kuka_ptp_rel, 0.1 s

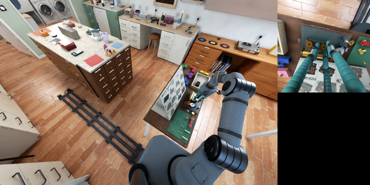R joints 24 -32 64 63 -17 62 -152, 678 10 65, 0 0 -100, -58 -81 0, 30. Torso joints 858. Base. Camera -1 210 821, 47 32 -82, 57 -82 0

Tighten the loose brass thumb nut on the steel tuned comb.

PTP_REL {A1 -0.39, A2 0.45, A3 -0.03, A4 0.02, A5 -0.15, A6 0.19, A7 4.57}
GRIP(20.7)
